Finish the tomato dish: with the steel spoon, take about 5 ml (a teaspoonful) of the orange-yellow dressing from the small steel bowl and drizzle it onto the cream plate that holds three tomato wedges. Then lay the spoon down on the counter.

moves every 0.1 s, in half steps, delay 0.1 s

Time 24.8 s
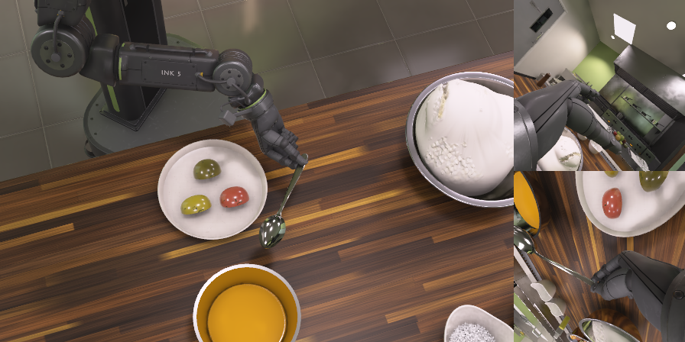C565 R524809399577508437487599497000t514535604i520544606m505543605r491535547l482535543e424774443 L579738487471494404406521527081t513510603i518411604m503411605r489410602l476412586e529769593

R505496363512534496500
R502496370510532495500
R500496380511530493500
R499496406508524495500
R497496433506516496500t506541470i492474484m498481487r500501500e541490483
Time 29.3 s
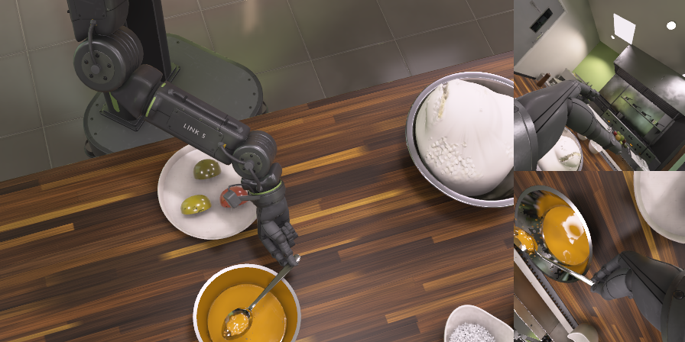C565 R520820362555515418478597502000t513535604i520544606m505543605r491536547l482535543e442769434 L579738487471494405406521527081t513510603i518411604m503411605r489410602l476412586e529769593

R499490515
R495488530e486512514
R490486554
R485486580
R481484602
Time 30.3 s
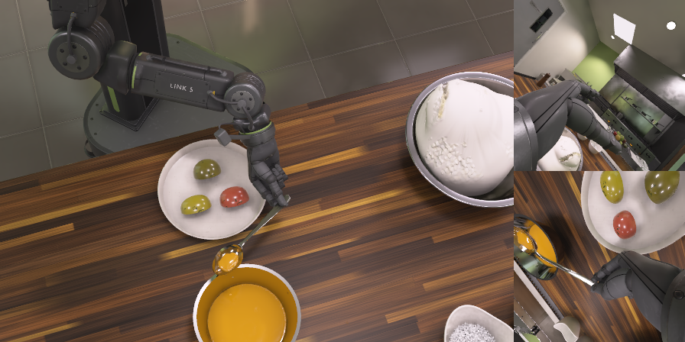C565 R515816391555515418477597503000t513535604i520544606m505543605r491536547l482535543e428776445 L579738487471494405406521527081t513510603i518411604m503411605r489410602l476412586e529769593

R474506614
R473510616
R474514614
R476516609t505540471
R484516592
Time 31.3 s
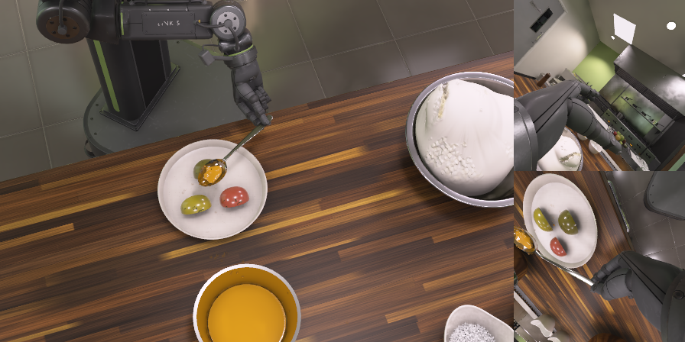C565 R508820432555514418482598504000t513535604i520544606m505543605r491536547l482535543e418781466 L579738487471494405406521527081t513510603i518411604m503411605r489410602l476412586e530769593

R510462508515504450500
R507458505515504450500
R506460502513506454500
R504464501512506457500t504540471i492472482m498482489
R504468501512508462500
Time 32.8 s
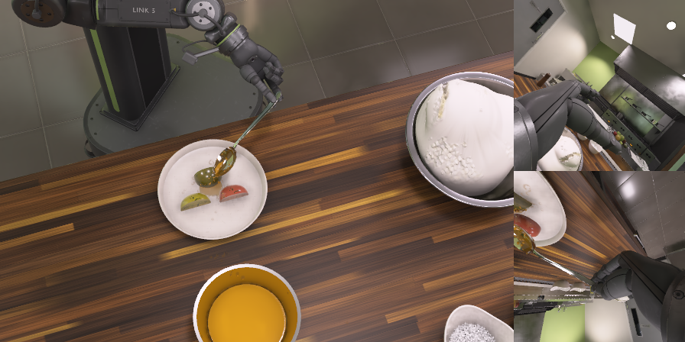C565 R512803434549495413549584522000t513535604i520544606m505543605r491536547l482535543e408778474 L579738487471494405406521527081t513510603i518411604m503411605r489410602l476412586e530769593

R497498501
hold
hold
hold
hold
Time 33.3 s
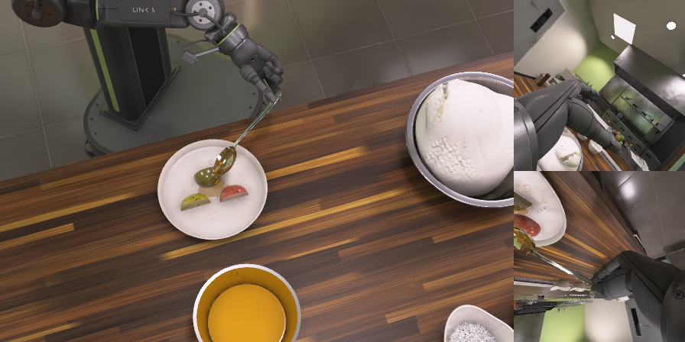C565 R512803434549495413549584522000t513535604i520544606m505543605r491536547l482535543e408778474 L579738487471494405406521527081t513510603i518411604m503411605r489410602l476412586e530769593

hold
hold
hold
hold
hold
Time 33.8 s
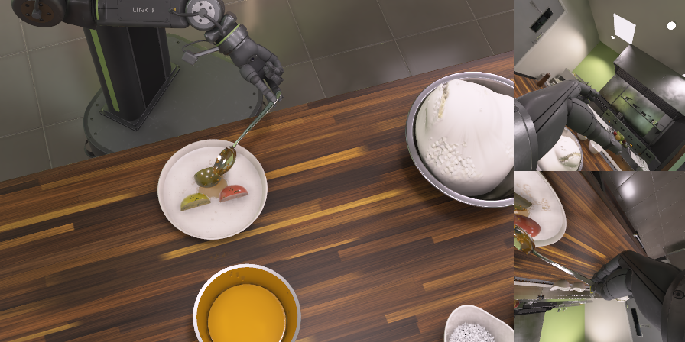C565 R512803434549495413549584522000t513535604i520544606m505543605r491536547l482535543e408778474 L579738487471494405406521527081t513510603i518411604m503411605r489410602l476412586e530769593

hold
hold
Rt505540472m498481487
hold
hold
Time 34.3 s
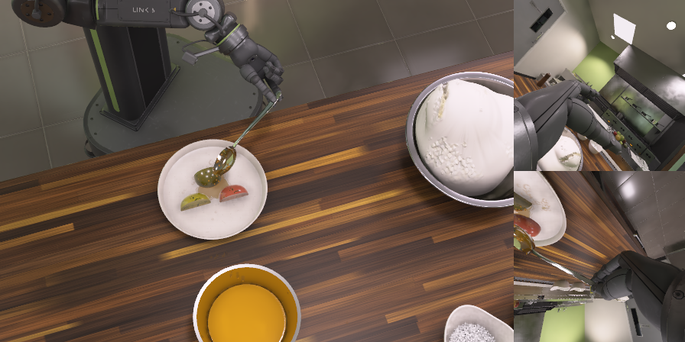C565 R512803434549495413549584522000t513535604i520544606m505543605r491536547l482535543e408778474 L579738487471494405406521527081t513510603i518411604m503411605r489410602l476412586e530769593

hold
hold
hold
hold
hold
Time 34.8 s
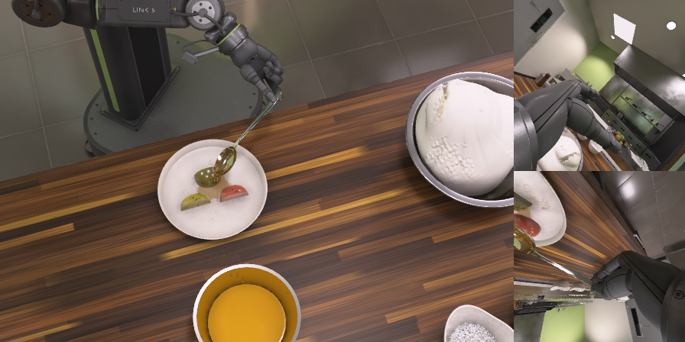C565 R512803434549495413549584522000t513535604i520544606m505543605r491536547l482535543e408778474 L579738487471494405406521527081t513510603i518411604m503411605r489410602l476412586e530769593

hold
hold
hold
hold
hold
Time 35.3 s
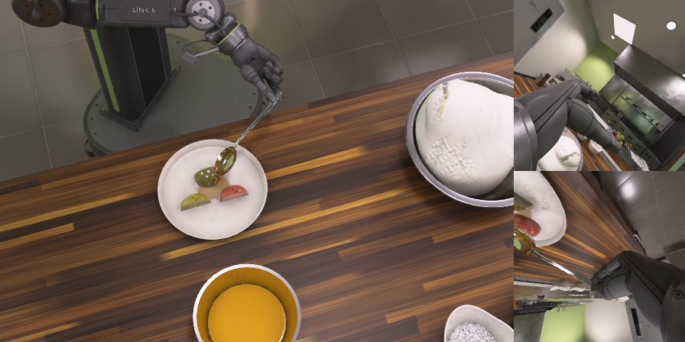C565 R512803434549495413549584522000t513535604i520544606m505543605r491536547l482535543e408778474 L579738487471494405406521527081t513510603i518411604m503411605r489410602l476412586e530769593

hold
hold
hold
hold
hold
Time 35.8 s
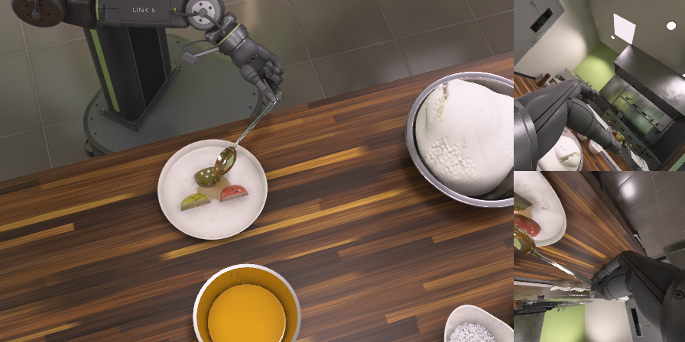C565 R512803434549495413549584522000t513535604i520544606m505543605r491536547l482535543e408778474 L579738487471494405406521527081t513510603i518411604m503411605r489410602l476412586e530769593

hold
hold
hold
hold
hold
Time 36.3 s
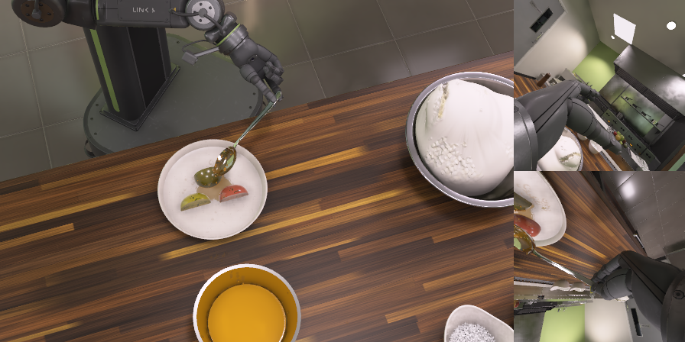C565 R512803434549495413549584522000t513535604i520544606m505543605r491536547l482535543e408778474 L579738487471494405406521527081t513510603i518411604m503411605r489410602l476412586e530769593

hold
hold
hold
hold
R498506499496498511500
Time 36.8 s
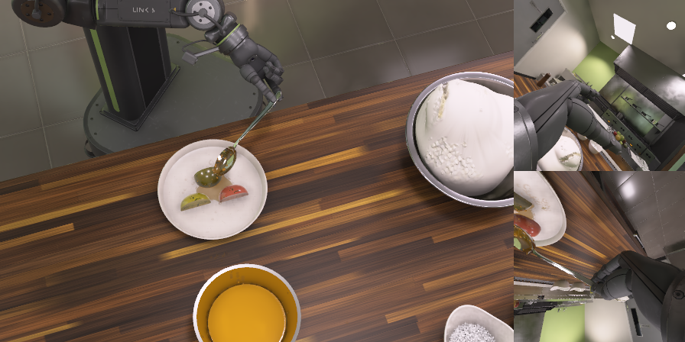C565 R512803434549495413549584522000t513535604i520544606m505543605r491536547l482535543e408778474 L579738487471494405406521527081t513510603i518411604m503411605r489410602l476412586e530769593

R500512496489494524500i491472481
R499522487484490543500
R495528474481488557500e530504456
R488528463483490558500e529502451
R484524451487492551500e523496449
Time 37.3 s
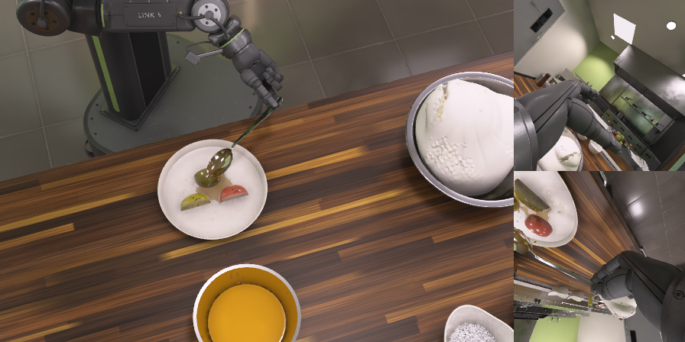C565 R512807432554499416528594517000t513535604i520543605m505543605r491536547l482535543e411779468 L579738487471494405406521527081t513510603i518411604m503411605r489410602l476412586e530769593

R487514431495494537500e516492440
R496508409502496524500
R512502378505498515500
R527500354507498509500
R541498334507500509500
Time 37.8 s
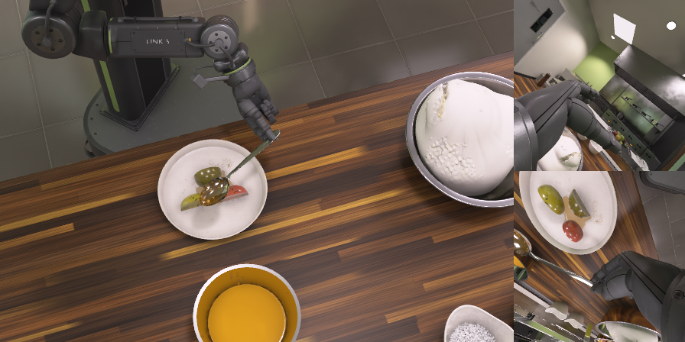C565 R511811416557511418500599513000t512535604i520543605m505543605r491536547l482535543e416777454 L579738487471494404406521527081t513510603i518411604m503411605r489410602l476412586e530769593

R548498328507500509500
R550496333506500507500e582466420
R544496348504498506500e580466434
R532496380503498503500
R520496412504498501500
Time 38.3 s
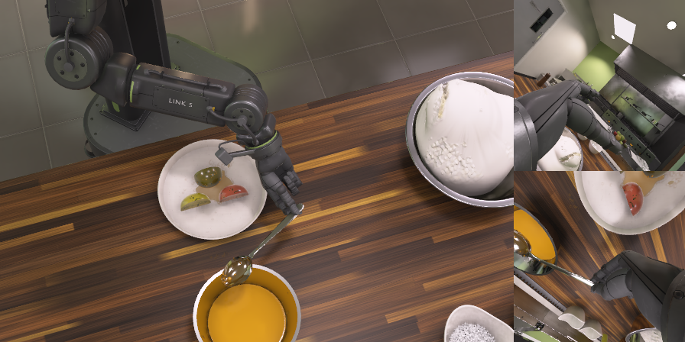C565 R522812379556518419495598518000t512535604i520543605m505543605r491536547l482535543e431770435 L579738486471494404406521527081t513510603i518411604m503411605r489410602l476412586e530769593

R507502447508500495500
R495508473515500489500
R488514487520500480500
R485516490524500477500
R483516487524500477500
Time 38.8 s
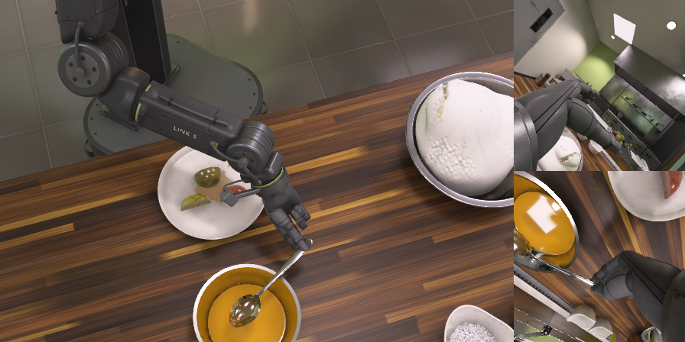C565 R523813366558522422502596528000t512535604i520543605m505543605r491536547l482535543e435765428 L579738487471494405406521527081t513510603i518411604m503411605r489410602l476412586e529769593

R483516487520500480500
R485516488519500484500
R487514489516500487500
R488508491511500489500
R491506495507500492500
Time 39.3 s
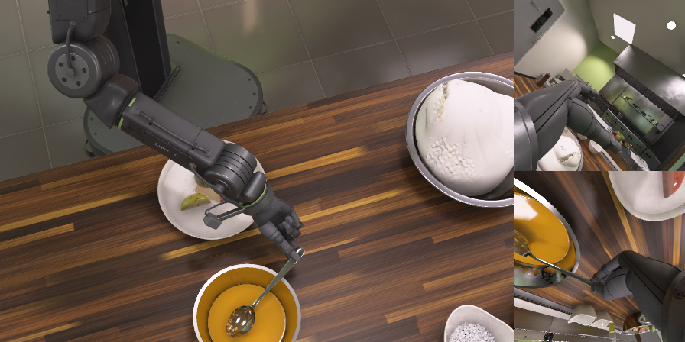C565 R521817363561525425514590541000t512535604i520543605m505543605r491536547l482535543e433763426 L579738487471494405406521527081t513510603i518411604m503411605r489410602l476412586e529769593

R494502498504500495500
hold
hold
hold
hold
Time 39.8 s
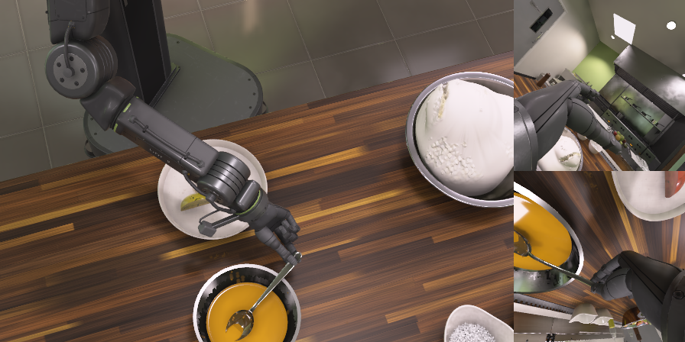C565 R520818362562525426518588545000t512535604i520543605m505543605r491536547l482535543e433762426 L579738487471494405406521527081t513510603i518411604m503411605r489410602l476412586e529769593

Rt507540472
hold
R497498503501498498500
R497500503503498497500
R497500503506498496500
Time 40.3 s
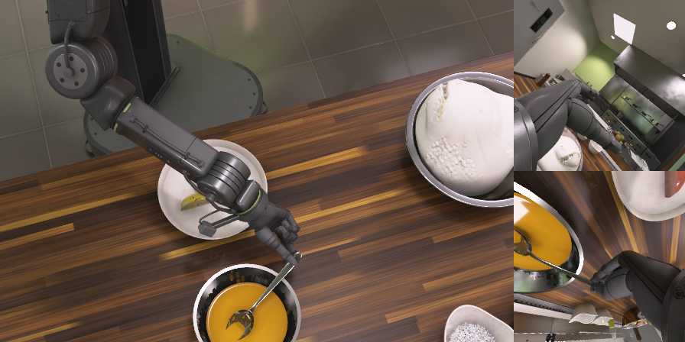C565 R520818362562525426518588545000t513535604i520543605m505543605r491536547l482535543e433762426 L579738487471494405406521527081t513510603i518411604m503411605r489410602l476412586e529769593

R499498502507498494500
R497498501507496494500
R497498501506496496500
R497498503503498497500
R499498504
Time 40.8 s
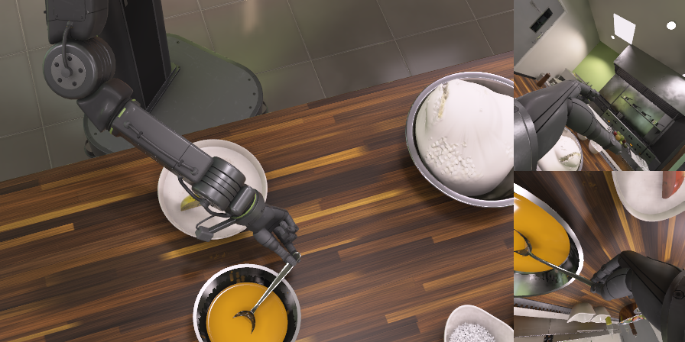C565 R519818362565526429520585549000t513535604i520543605m505543605r491536547l482535543e432761425 L579738487471494405406521527081t513510603i518411604m503411605r489410602l476412586e529769593

hold
hold
R500506504475500527500
R502514505449500551500
R503514503434500563500
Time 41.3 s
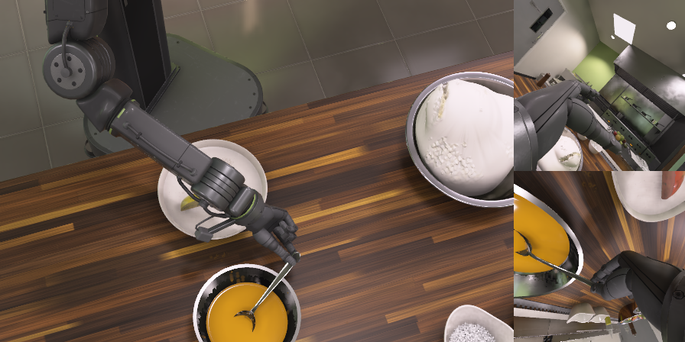C565 R519819362565526428517586548000t513535604i520543605m505543605r491536547l482535543e433761425 L579738486471494405406521527081t513510603i518411604m503411605r489410602l476412586e529769593

R500508500439502554500
R499502497453502540500
hold
R497498501488500510500
R497496501
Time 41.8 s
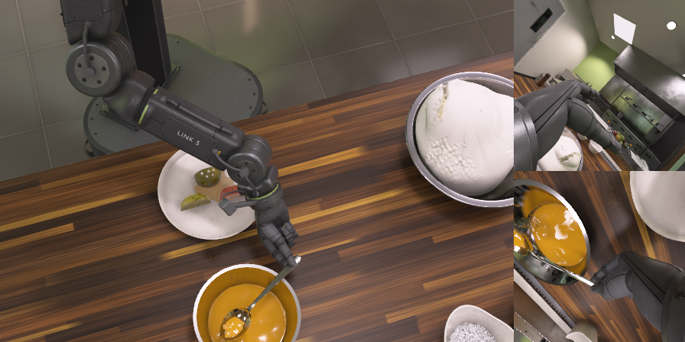C565 R520821362556519419483598511000t513534604i520543605m505542605r491536547l482535543e440766429 L579738487471494405406521527081t513510603i518411604m503411605r489410602l476412586e529769593

R499494504
R501492503500502500500
R502492505
R502490505
R500490511
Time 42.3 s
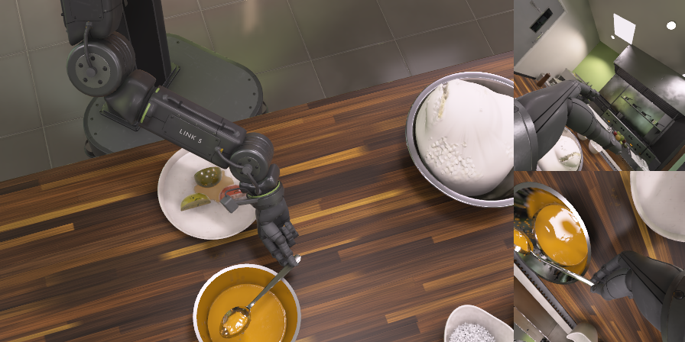C565 R520820362555518419482598510000t513534604i520543605m505542605r491536547l482535543e440766429 L579738487471494405406521527081t513510603i518411604m503411605r489410602l476412586e529769593

R496488522
R492488544
R487486570e462516522
R482484594e453520529
R478484609e448522536
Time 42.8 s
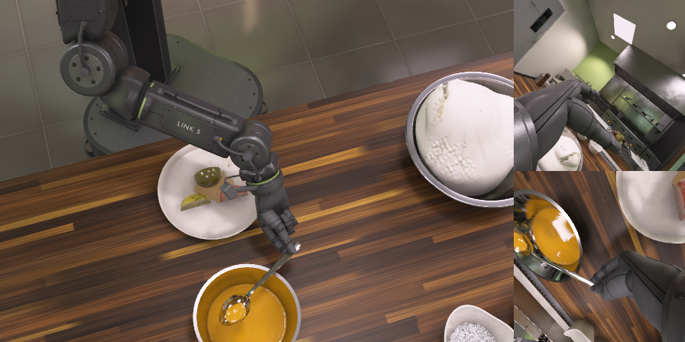C565 R519818368555518419482598510000t513534604i520543605m505542605r491536547l482535543e436767431 L579738486471494405406521527081t513510603i518411604m503411605r489410602l476412586e529769593

R477484617e451522539
R477488619e455522541
R477492617501500498500e460520543
R477498613e466520545
R475504612e468520550
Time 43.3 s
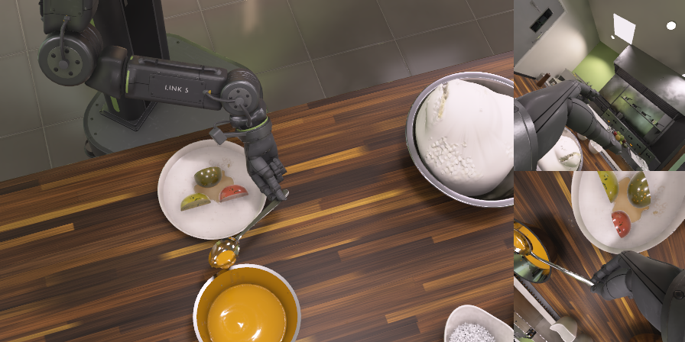C565 R514815396556519419482598510000t513534604i520543605m505542605r491536547l482535543e423772441 L579738487471494405406521527081t513510603i518411604m503411605r489410602l476412586e530769593

R474508614e471522553
R474512614e474520557
R476514610e479518556
R480516599e484516554
R486518582
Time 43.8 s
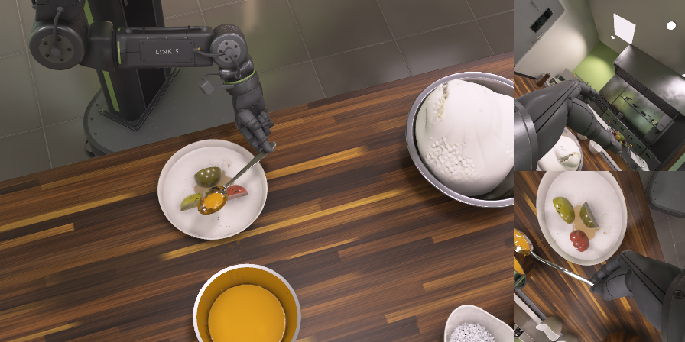C565 R509817418556519419482598510000t513534604i520543605m505542605r491536547l482535543e418776451 L579738487471494405406521527081t513510603i518411604m503411605r489410602l476412586e530769593

R496514562501500496500
R505504543505500487500
R510490525507500475500t506540472i491472481
R511476515511500464500
R511466511513502454500
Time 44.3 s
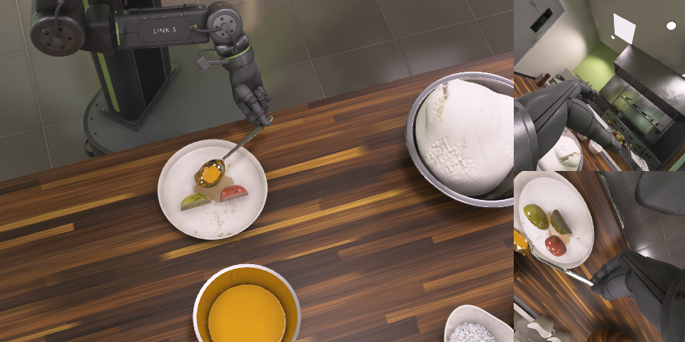C565 R508819431557516419489599513000t513534604i520543605m505543605r491536547l482535543e416778458 L579738487471494405406521527081t513510603i518411604m503411605r489410602l476412586e530769593

R508460507515504450500
R507460505515506450500
R504464501512506456500
R504466501511506459500
R502468501511508464500
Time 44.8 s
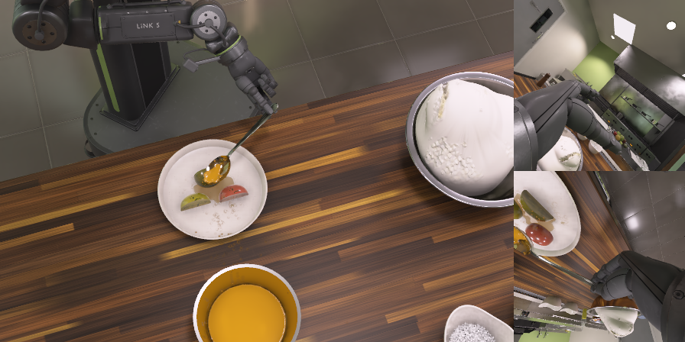C565 R511811433558505418525594523000t513534604i520543605m505542605r491536547l482535543e409776460 L579738487471494405406521527081t513510603i518411604m503411605r489410602l476412586e530769593

R501472503510508467500
R500476500509508471500
R499480502507506477500
R501484503506504485500
R502490505504502491500
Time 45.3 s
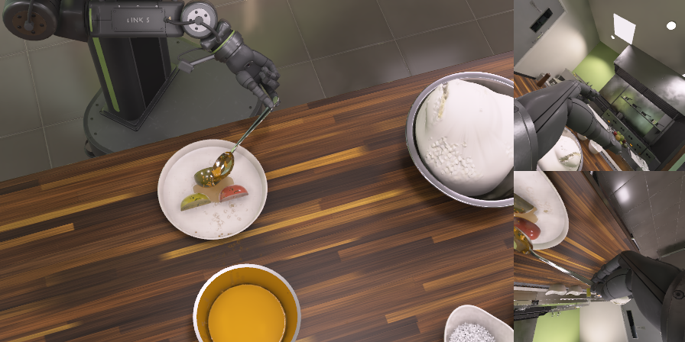C565 R511805433553498415549582528000t513534604i520543605m505542605r491536547l482535543e405775466 L579738487471494405406521527081t513510603i518411604m503411605r489410602l476412586e530769593

R503494503502502494500
R501496503
hold
hold
hold
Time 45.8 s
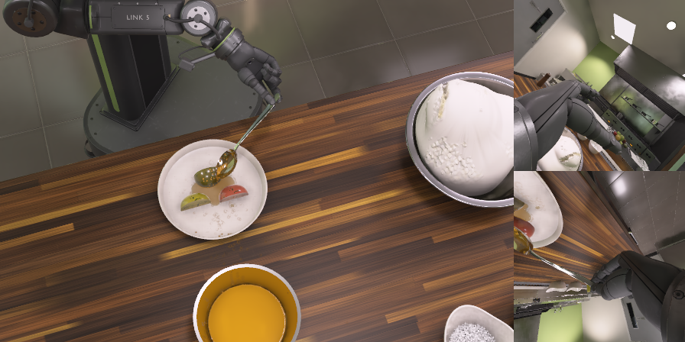C565 R512804433552497414552580529000t513534604i520543605m505543605r491536547l482535543e406776467 L579738487471494405406521527081t513510603i518411604m503411605r489410602l476412586e530769593

hold
hold
hold
R498500499
hold
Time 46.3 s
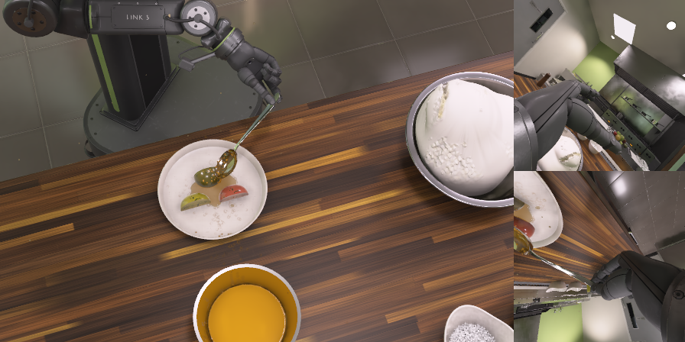C565 R512804433552497414552580529000t513534604i520543605m505543605r491536547l482535543e406776467 L579738487471494405406521527081t513510603i518411604m503411605r489410602l476412586e530769593

hold
hold
hold
R497498501
hold
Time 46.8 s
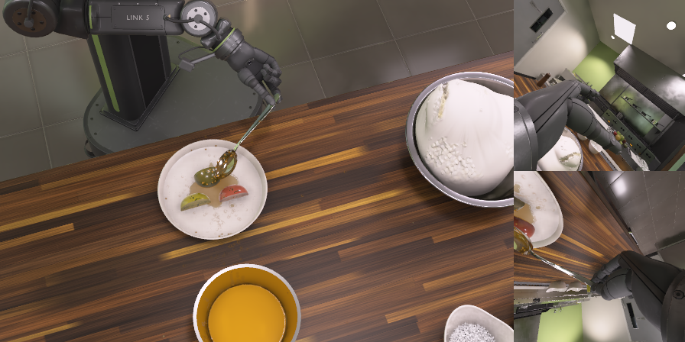C565 R512804433552497414552580529000t513534604i520543605m505543605r491536547l482535543e406776467 L579738487471494405406521527081t513510603i518411604m503411605r489410602l476412586e530769593

hold
hold
hold
hold
hold
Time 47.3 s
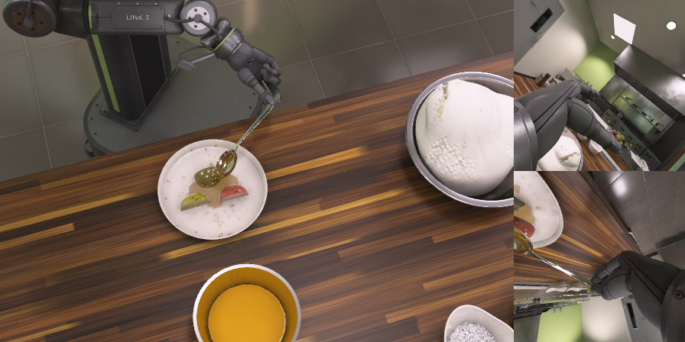C565 R512804433552497414552580529000t513534604i520543605m505543605r491536547l482535543e405776467 L579738487471494405406521527081t513510603i518411604m503411605r489410602l476412586e530769593

hold
hold
hold
hold
hold
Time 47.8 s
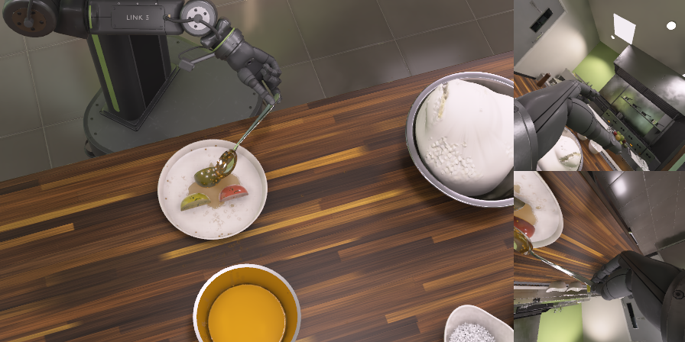C565 R512804433552497414552580529000t513534604i520543605m505543605r491536547l482535543e405776467 L579738487471494405406521527081t513510603i518411604m503411605r489410602l476412586e530769593

hold
R500504500494498511500
R501512496486494525500
R500520489479490545500
R497526480476488557500e534504455
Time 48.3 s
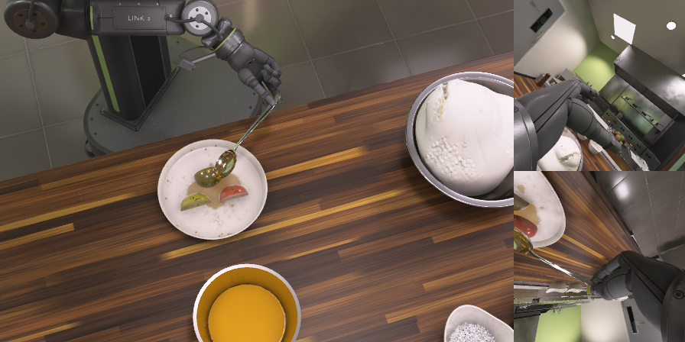C565 R512805433554498416544586526000t513534604i520543605m505543605r491536547l482535543e408776463 L579738487471494405406521527081t513510603i518411604m503411605r489410602l476412586e530769593

R490528469477490560500e533502452
R486524456485492552500e528498455
R486514441493496536500e518488447
R492506424500498522500e514482441
R504502403504498512500e519476432
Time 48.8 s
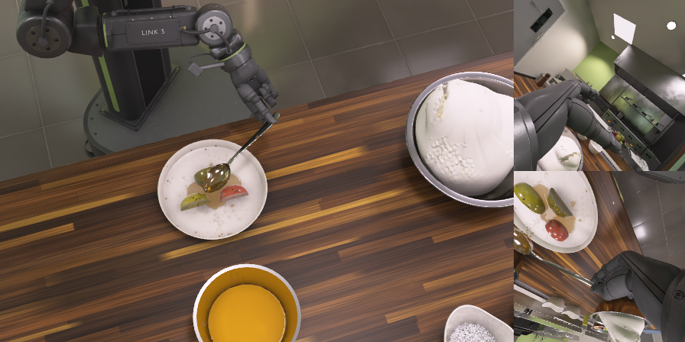C565 R511810425558508419509598516000t513534604i520543605m505542605r491536547l482535543e412775455 L579738487471494405406521527081t513510603i518411604m503411605r489410602l476412586e530769593

R518500385505498510500e529474428
R528498368505498508500e541472424
R536498358505498508500
R542498355506498507500
R543496358504500506500
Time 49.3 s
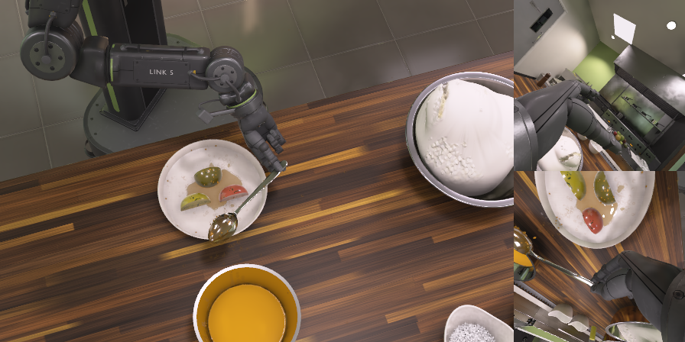C565 R515811400559515420501598519000t513534604i520543605m505542605r491536547l482535543e419770439 L579738487471494404406521527081t513510603i518411604m503411605r489410602l476412586e530769593

R540496370505500504500
R535496385503500503500
R527496412
R517498438501498503500
R506502466504498500500
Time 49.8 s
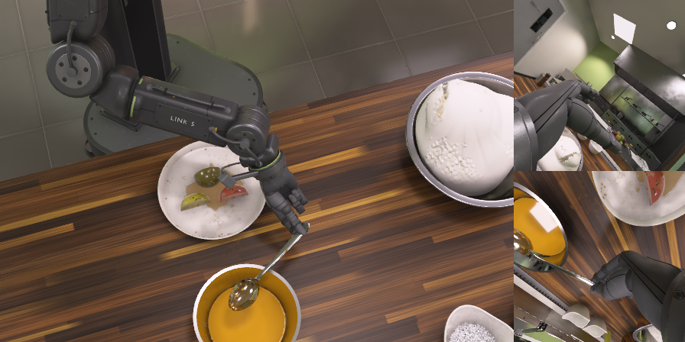C565 R524811371558519421497598522000t513534604i520543605m505542605r491536547l482535543e433763427 L579738486471494404406521527081t513510603i518411604m503411605r489410602l476412586e529769593

R496504482507500494500
R490510492512500490500
R489512494515500484500
R489514494517500483500e494500500
R489514494516500485500
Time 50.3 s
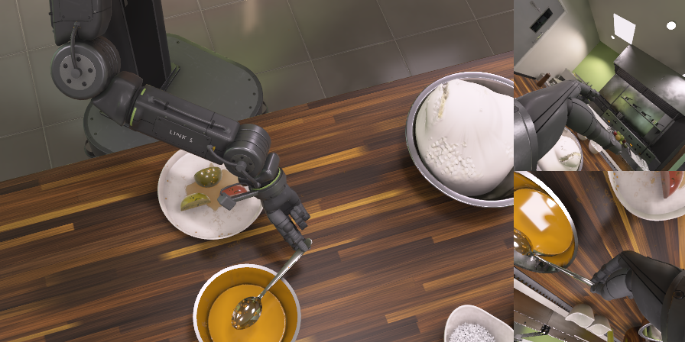C565 R524813366560522423502596528000t513534604i520543605m505543605r491536547l482535543e435761425 L579738487471494405406521527081t513510603i518411604m503411605r489410602l476412586e529769593

R489512494516500487500
R489510494513500488500
R489508494511500489500
R489506494511500489500
R489506494510500491500
